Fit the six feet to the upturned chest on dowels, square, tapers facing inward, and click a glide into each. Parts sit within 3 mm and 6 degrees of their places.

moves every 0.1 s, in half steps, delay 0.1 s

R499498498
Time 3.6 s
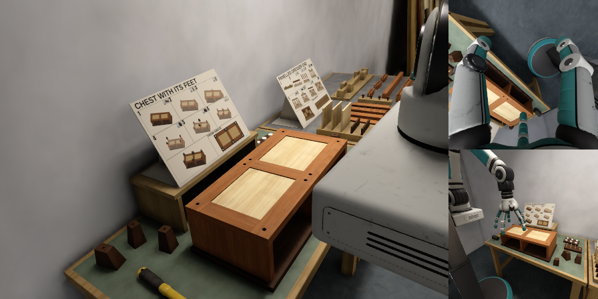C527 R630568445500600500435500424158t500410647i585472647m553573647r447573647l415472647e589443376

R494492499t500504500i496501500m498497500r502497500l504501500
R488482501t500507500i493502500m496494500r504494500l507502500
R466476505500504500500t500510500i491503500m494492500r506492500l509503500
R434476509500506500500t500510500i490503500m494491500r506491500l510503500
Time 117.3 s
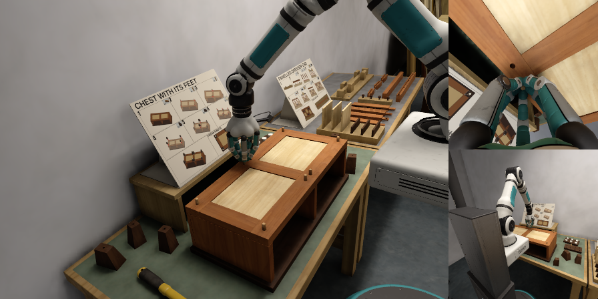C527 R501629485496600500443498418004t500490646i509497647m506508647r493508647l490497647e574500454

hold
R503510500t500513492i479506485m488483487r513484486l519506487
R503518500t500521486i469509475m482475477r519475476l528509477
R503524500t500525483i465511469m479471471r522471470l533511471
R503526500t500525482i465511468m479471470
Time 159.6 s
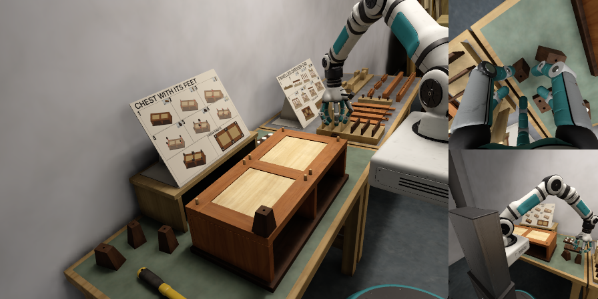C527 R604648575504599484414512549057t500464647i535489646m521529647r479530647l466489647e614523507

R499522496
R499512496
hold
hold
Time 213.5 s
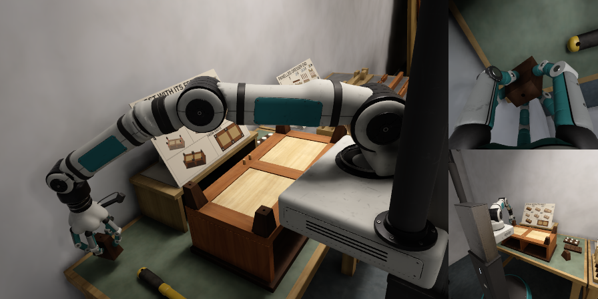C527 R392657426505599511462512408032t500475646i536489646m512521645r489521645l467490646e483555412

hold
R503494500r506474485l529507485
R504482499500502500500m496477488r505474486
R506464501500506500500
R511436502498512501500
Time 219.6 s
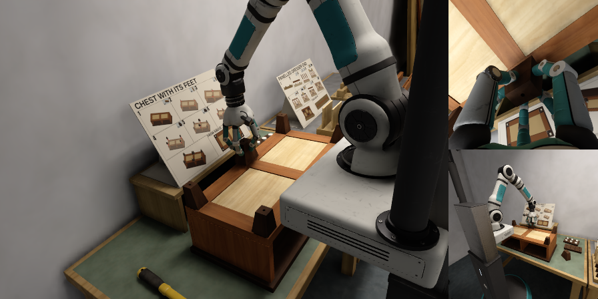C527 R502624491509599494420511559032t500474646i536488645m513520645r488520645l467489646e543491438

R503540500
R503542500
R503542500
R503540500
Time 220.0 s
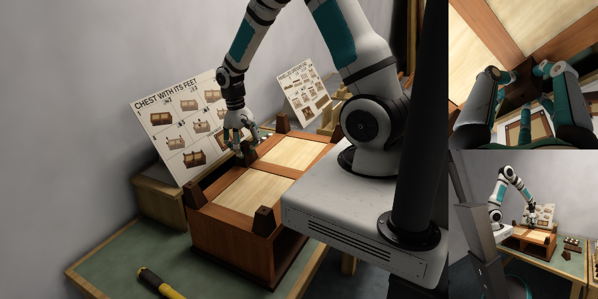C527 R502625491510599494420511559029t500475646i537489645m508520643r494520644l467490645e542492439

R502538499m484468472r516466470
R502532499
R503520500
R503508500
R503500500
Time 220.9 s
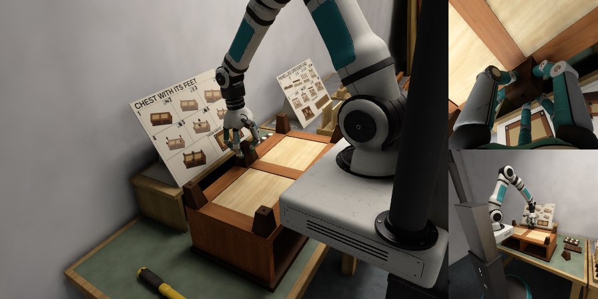C527 R502625490510599493420512559030t500475646i536489645m507521643r494521644l467490646e542492438

R501494502t500518491i476507490m491482488r510480487l524507489
Rt500499500i499500500m500499500r500499500l501500500
Ri501500500m500501500r499500500l499500500
Rt500499500m501501500r499501500
Rl500500499
Rt500500499i500500499m501501500r500501500l499500500
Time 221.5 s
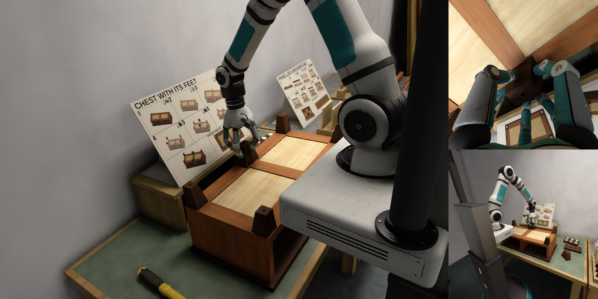C527 R502625491509599494420511559034t500472646i539489646m508522644r493522644l465490646e543491438

Rt500496499i504498500m503504500r497504500l496498500
Rt500488500i509496501m510509502r489509502l492497501
Rt500487500i509496501m512509502r487509502l492497501
Rt500492501i505497501m511507502r488507502l495498501
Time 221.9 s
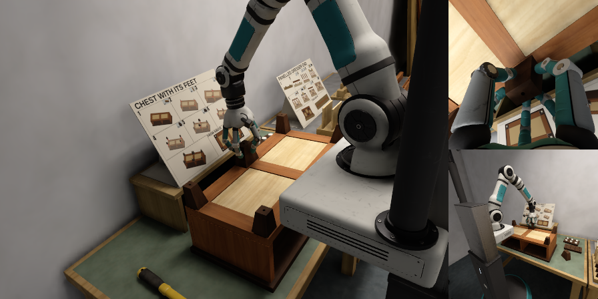C527 R502625491509599494420511559052t500463646i545486646m516529645r485529646l459488646e543491438

Rm507503501r492504500l499499500
Ri499500500r496502500l501500500
R502492499i498501500m502501501r498501500l502500500
R502480499i497501500l503500500
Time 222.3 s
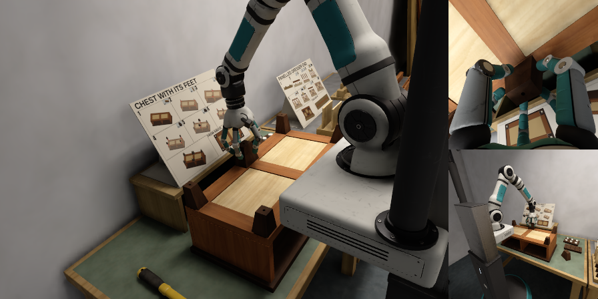C527 R502624491509599494420511559063t500460647i546485646m522532646r478532646l458487647e543491438

R504464499t500495500i502499500m504505500r496504500l497499500
R508452501500502500500t500494500m504505500l497499500
R526454508500504500500i503499500r496504500l497499500
R550466517500506500500i501500500
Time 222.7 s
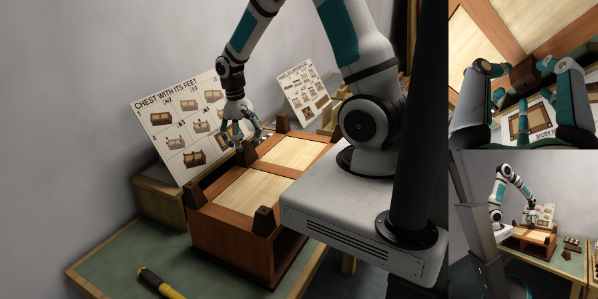C527 R506614492509599494421511560074t500455647i548484646m526537647r474536646l456486647e547488434

R577482529500510500500i499501500
R600492540500516500500i498501500
R609500548500520500500i497501500
R610506552500522500500i497501500
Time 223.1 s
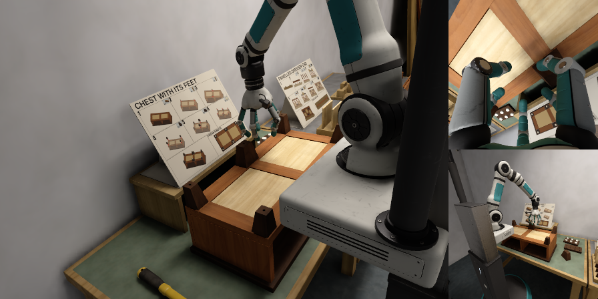C527 R527613501508599492429511570075t500454647i546485646m526537647r473537646l456486647e555486434

R608512556500522500500i497501500
R606514560502524499500
R601516564502526499500
R597518569502526499500
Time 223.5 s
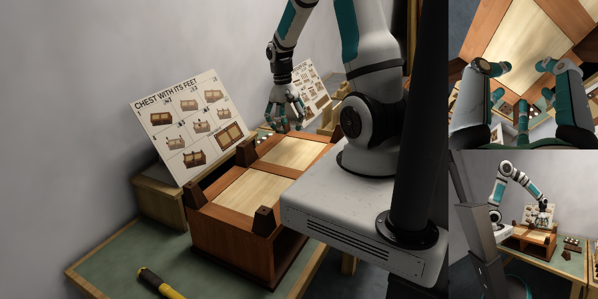C527 R549617515505599491444511582075t500454647i544486646m526537647r473537646l456486647e561489442

R594520574502526499500
R591524577500526500500
R588528579499524498500
R582532581500524497500
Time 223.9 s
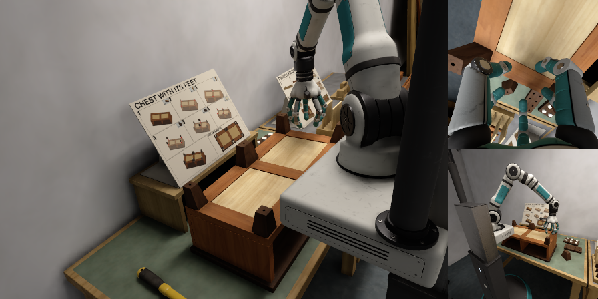C527 R567621530504599489458511590075t500454647i544486646m526537647r473537646l456486647e568497456

R576538583502524499500
R570546583502522499500
R562558579502518499500
R552568569502516499500
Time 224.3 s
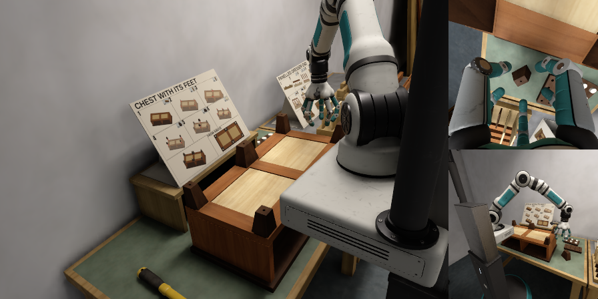C527 R584634550502599488475512596075t500454647i544486646m526537647r473537646l456486647e575512472

R537570552502512499500
R523568533502508499500
R509558516
R502546503
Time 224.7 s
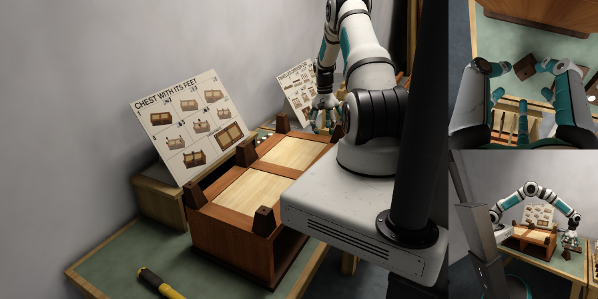C527 R588647557502599488481512597075t500454647i544486646m526537647r473537646l456486647e578526482

R500532500
R499520498
R499510498
hold
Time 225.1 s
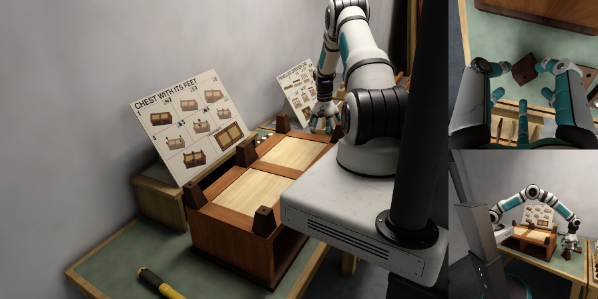C527 R588653557502599488480512597075t500454647i544486646m526537647r473537646l456486647e578529484

hold
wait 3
R498498494
hold
hold
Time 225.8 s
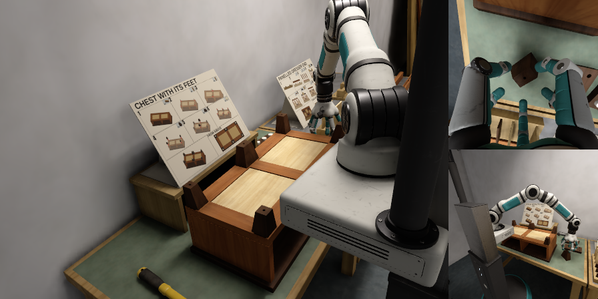C527 R588653557502599489480512597075t500454647i544486646m526537647r473537646l456486647e578529483

hold
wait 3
R500514497
R500532497
R502542499
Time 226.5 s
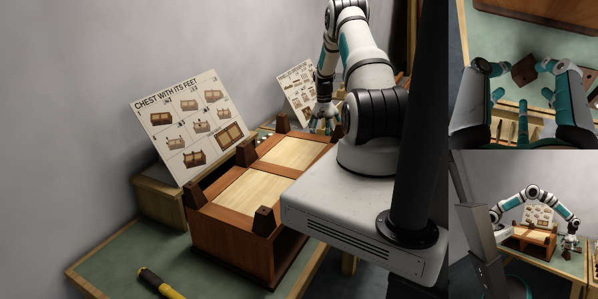C527 R588655557502599488480512597075t500454647i544486646m526537647r473537646l456486647e578531485

R500542500
R499538498
R500532497t500502500i499500500m499498500r501499500l502500500
R500522497t500505500i495501500m497496500r503496500l505501500
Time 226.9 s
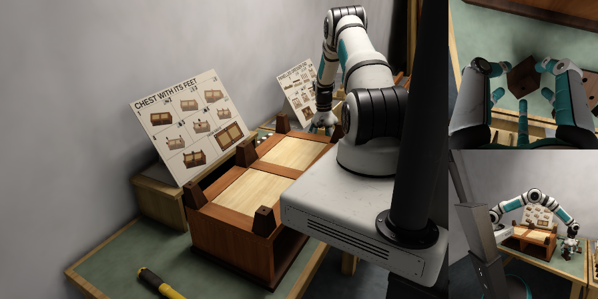C527 R588665557502599488480512597075t500454647i544486646m526537647r473537646l456486647e579537487

R500514497t500505500
Rt500505500m497496500r503496500l505502500
Rt500505500i496502500m497496500r503496500l505502500
Rt500505500i496502500m497496500l505502500
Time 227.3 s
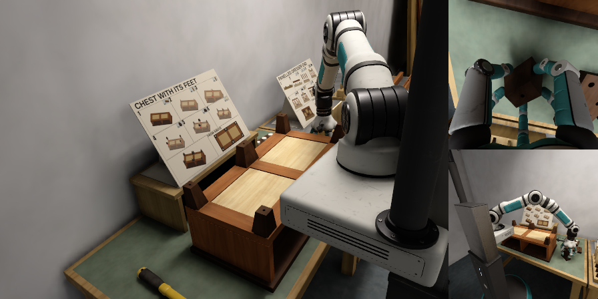C527 R588668557502599488480512597063t500461647i539487646m523532647r477532646l462488647e579538488

Rt500505500i496502500m497496500r503496500l505502500
Rt500505500i500499500m497496500r503496500l501500500
Rt500505500i501500500m497496500
Rt500505500m497496500r503496500l500500499
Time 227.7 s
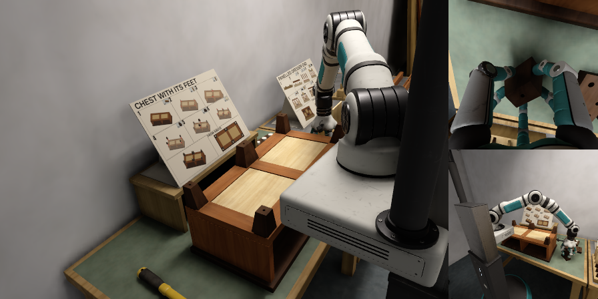C527 R588667557502599489480512597052t500467647i538488647m520528647r480528646l463488647e579538488

Rt500505500m497496500r503496500
Rt500505500m497496500
Rt500505500m497496500r503496500
Rt500505500m497496500r503496500
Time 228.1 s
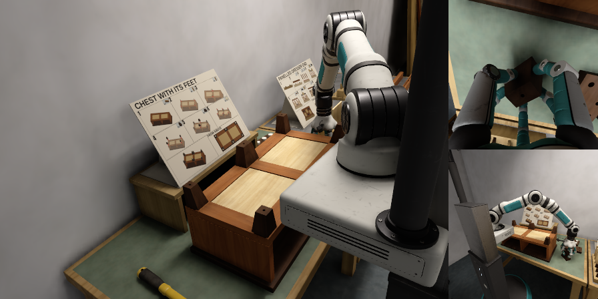C527 R588668557502599488480512597042t500472647i539488647m517524647r482524646l463488646e579538488

Rt500501500m500499500
Rt500504498i494501499m497495498r503496498l505501499
Rt500512494i483505494m490485492r509487493l516505495
Rt500520489i473508488m484477484r515479485l526508488
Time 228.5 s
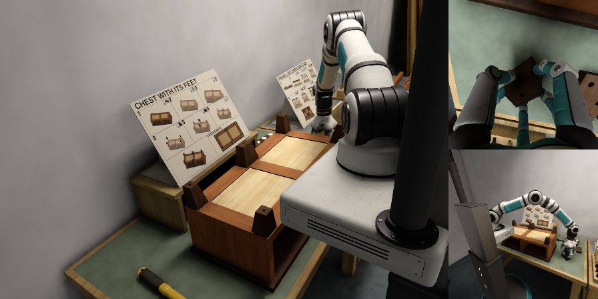C527 R588668557502599488480512597037t500474647i537488646m515522647r485522646l464489646e579538488

Rt500522488i471509486m483475482r515477484l529509486
Rm486477484r512478486
R500490497m490477485r509478487
R500480497m491476486
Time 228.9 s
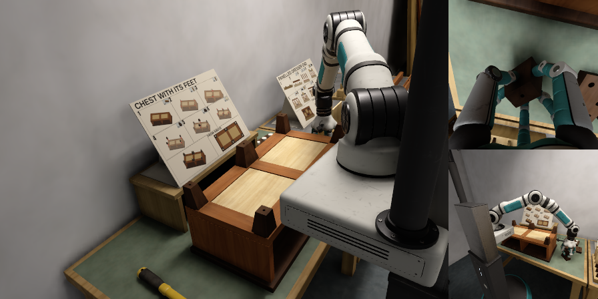C527 R588667557502599488480512597032t500475646i536489646m511521645r489521644l465489646e579538487

R502470499r508478487
R500462500
R500460497m492475486r507477487
R500464497
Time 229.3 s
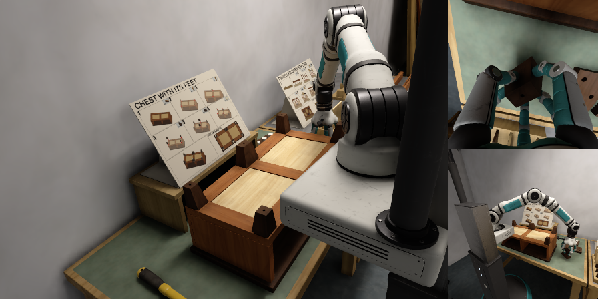C527 R588660557502599489480512597032t500475646i536489646m511521645r488521644l465489646e578533486

R500478497
R499490498t500522488i472508487m494475486r506477487
hold
Rm495474486r505476488
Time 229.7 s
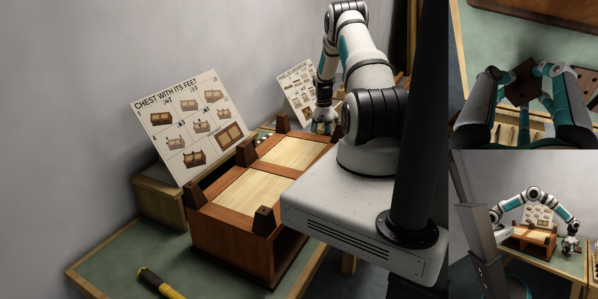C527 R588658557502599489480512597032t500475646i536489646m511521645r488521644l465489646e578532485

R500494497
R500482497500496500500
R499466496501492502500m496474486r503476488
R496438491500482503500
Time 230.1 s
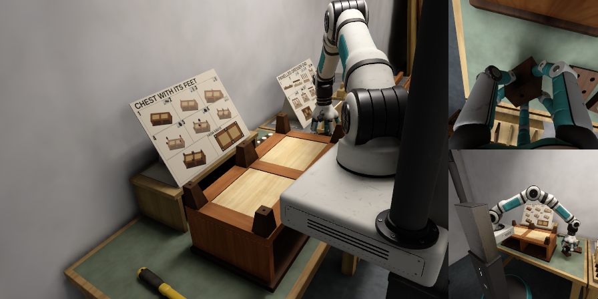C527 R588654557502599489477511597032t500474646i536489646m511520645r489520645l465489646e578529484

R494410485501472504500
R485390474502462506500m497474487r502476488l529509486
R474386459502452506500
R465390447500444507500
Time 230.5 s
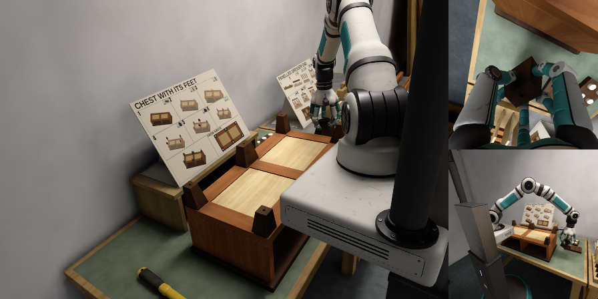C527 R583630550501600491446508584032t500474646i536489646m511520645r488520645l465489646e576513473

R456398435500440507500m498474487r501475488
R450410425500438507500
R446420418502436509500i471509486m499474487r500475488l529510485
R441430412503434508500
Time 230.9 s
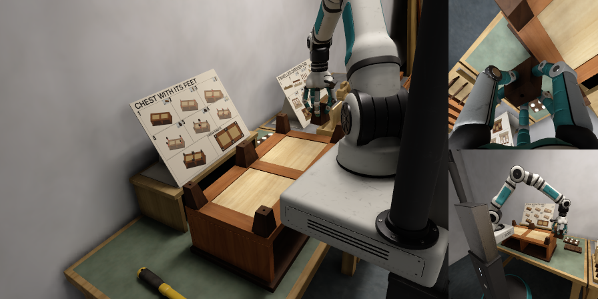C527 R572611534500600493413503549032t500474646i536489646m511520645r488520645l465489646e572496455

R439436406502434506500m500473487r499475488
R438444404502438506500
R435448404502442506500
R435452401501448504500m501473487r498475488
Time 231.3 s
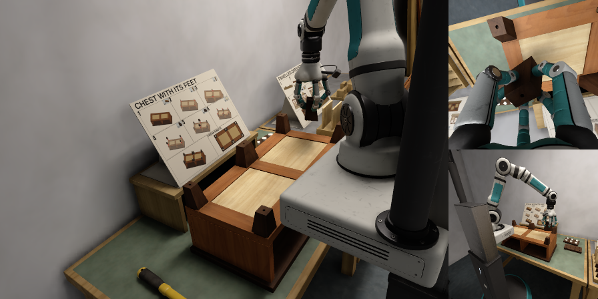C527 R558599513499600496400499505032t500474646i536489646m512520645r488520645l465489646e568484432

R435460401501454504500
R441474412501466504500
R450488427500478503500
R468504454498490501500
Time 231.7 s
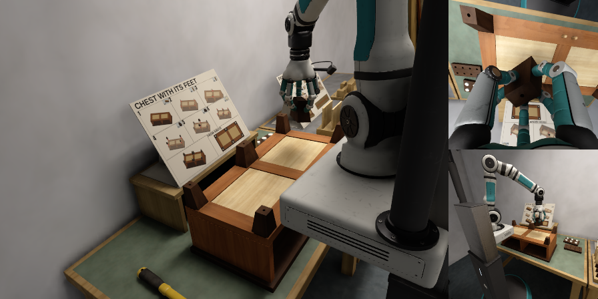C527 R546594495498600497402497482032t500474646i536489646m512520645r488520645l465489646e568481413

R485514476
R495512494498500501500
hold
hold
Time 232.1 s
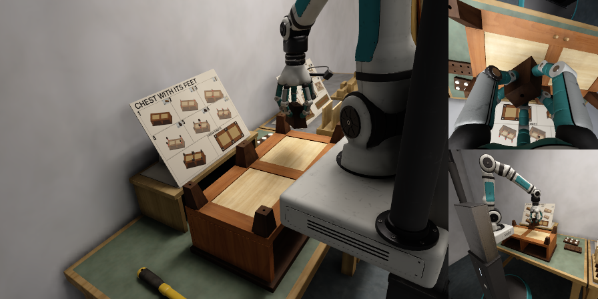C527 R545597494498600496402497482032t500474646i536489646m512520645r488520645l465489646e568480412

R502498499
Rm502474488r498475489l530509485
hold
R503500500
hold
R501500502
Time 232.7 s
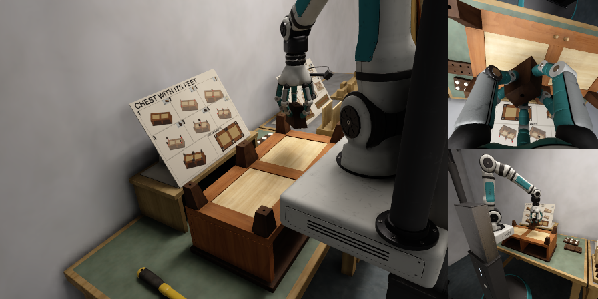C527 R545597493497600496402497482032t500474646i536489646m512520645r487520645l465489646e568480413

hold
hold
hold
B499498500
B498492500
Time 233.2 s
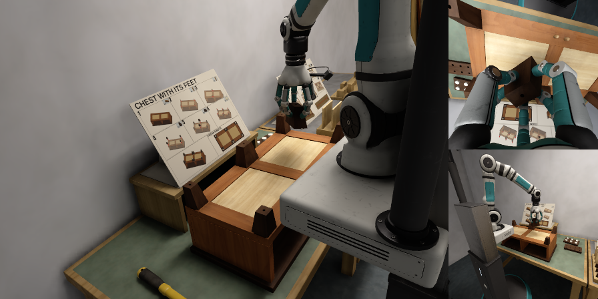C527 R545597494498600496402497482032t500474646i536489646m512520645r488520645l465489646e568480413

B496484500
B493475500
B491467500
B490461500
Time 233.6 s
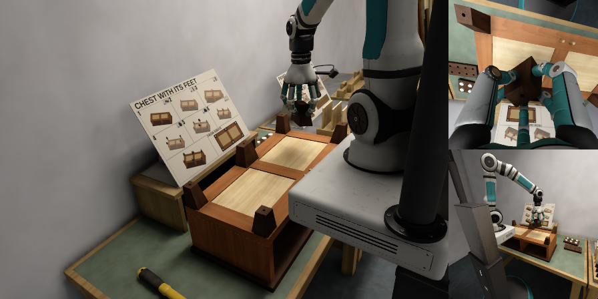C527 R556597501498600496402497482032t500474646i536489646m512520645r488520645l465489646e577481419

B488455500
Rt500523487i471508486r498476489l530509484 B486450501
B486447501
B485445500
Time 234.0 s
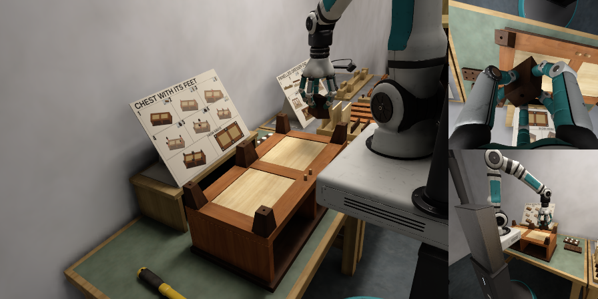C527 R572597512498600496402497481032t500474646i536488646m512520645r488520645l465489646e595480431

B485444500
B485444500
B485445500
B485447500
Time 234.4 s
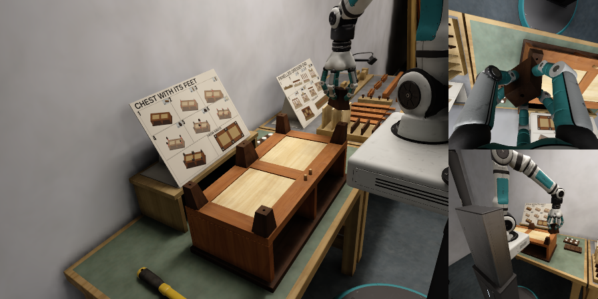C527 R593597526497600496402497481032t500474646i536488646m512520645r488520645l465489646e617480446

B487451501
B488457501
Ri470508486m502475489r498477490 B490463500
B492470500
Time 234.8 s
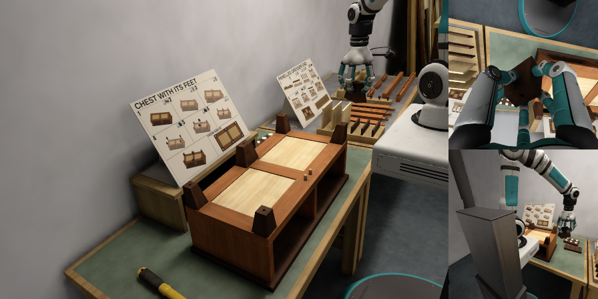C527 R611597538497600496402497481032t500474646i536488646m512520645r488520645l465489646e633480457

B494478500
B496486500
hold
hold
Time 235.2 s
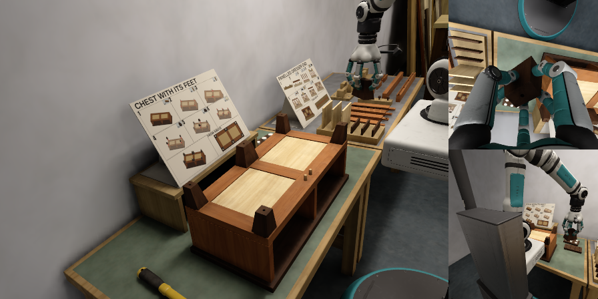C527 R616597542497600496402496481033t500474646i535488646m512520645r488520645l465489646e639480461

hold
hold
hold
R494490495500494500500l531508484
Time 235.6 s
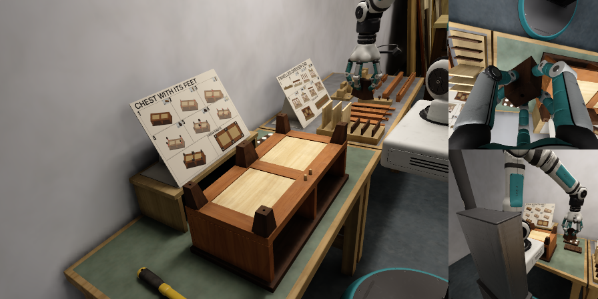C527 R616597541498600496402497481033t500474646i535488646m512520645r488520645l465489646e639480461

R479484486501484502500
R454484469502468503500
R434488452504450505500
R425494444505438504500
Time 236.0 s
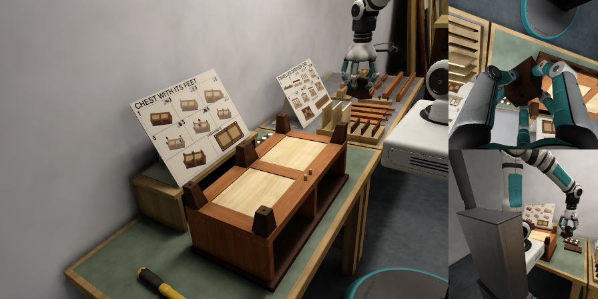C527 R604594534497600497412496453032t500474646i536488646m512520645r488520645l466489646e640480455

R426498438505434504500
R429502439505432504500
R432502436505430504500
R437502433506430505500
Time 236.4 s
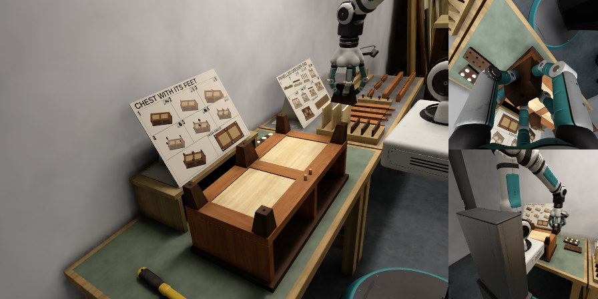C527 R588595520496600500448498415032t500474646i536488646m512520645r488520645l466489646e643480450

R440504430506430505500
R445504427505430504500
R446504423507430502500
R450504417507430502500
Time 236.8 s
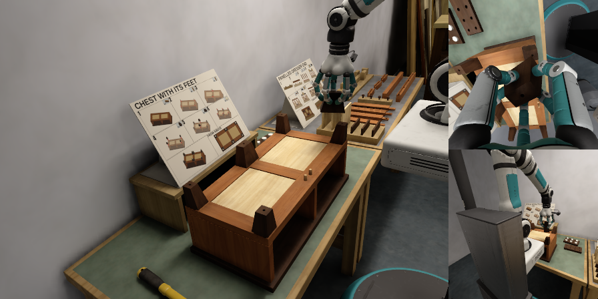C527 R577596505494600503492502400032t500474646i536488646m512520645r488520645l466489646e647480447

R455504414506430501500
R458506409506430501500
R462508406507432502500
R465510401508432501500
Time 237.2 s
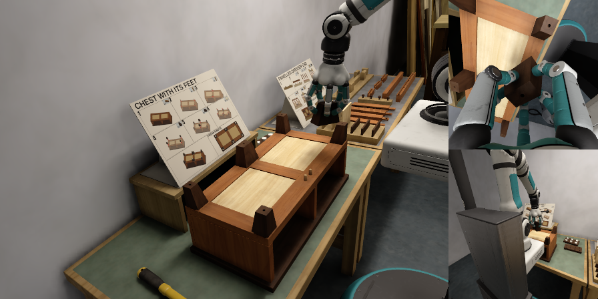C527 R567597485492600505543508410032t500474646i536488646m512520645r488520645l466489646e651481448

R469512396507432500500
R474516397506440498500i470507486m502476490r497478491l531507484
R480520407504450499500
R482524433501470502500
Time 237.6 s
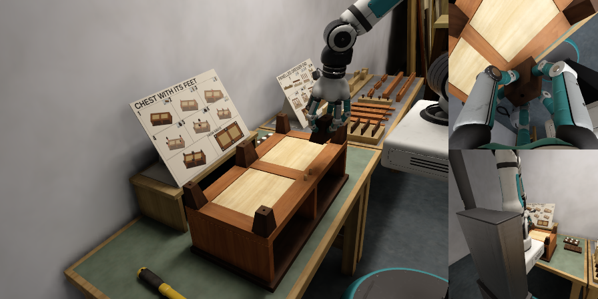C527 R561601463491599507578512439033t500474646i536488646m512520646r487520645l466488646e650481452

R483526460
R490524483
R496520495
R503512500
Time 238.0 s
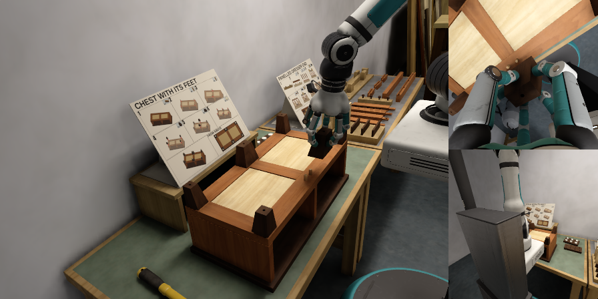C527 R558606457490599507581512442033t500474646i536488646m512520646r487520645l466488646e644480453

R504506502
R502502503
R501500502
hold
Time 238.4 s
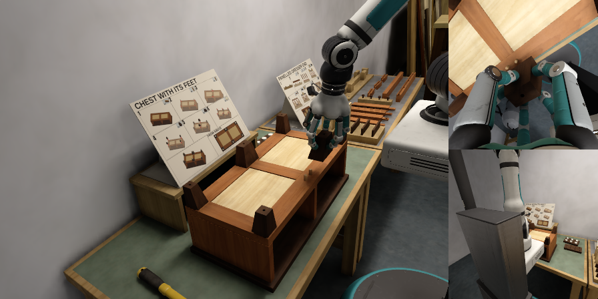C527 R559608458490599506581512442033t500474646i536488646m512520646r487520645l466488646e643480453

hold
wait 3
R497508500
R492516499
R484520499499500498500
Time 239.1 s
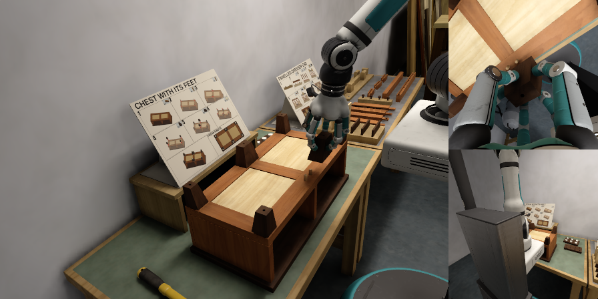C527 R557610457490599506581512442033t500474646i536488646m512520646r487520645l466488646e640480453

R480520497
R478520497
R475518497500500500500
R478518497
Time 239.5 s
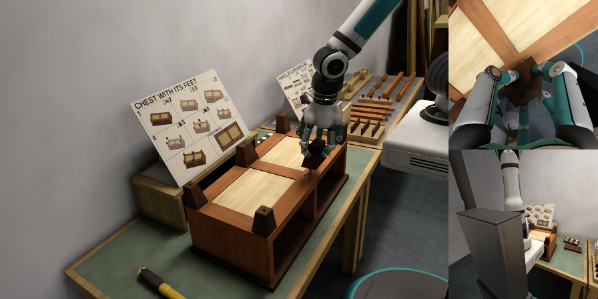C527 R552614456491599506581511442033t500474646i536488646m512520646r487520645l466488646e631481453

R480518497
R490518497500500500500
R497518500
R501514502
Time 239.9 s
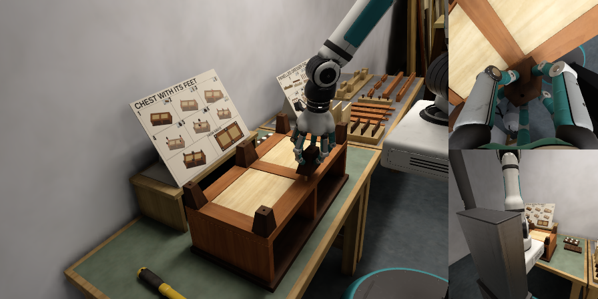C527 R549619456492599506581510442033t500474646i536488646m512520646r487520645l466488646e624482452

R501508502t500524486i469506485m502477490r497479491l532507483
R503506500
R503508500
R503508500
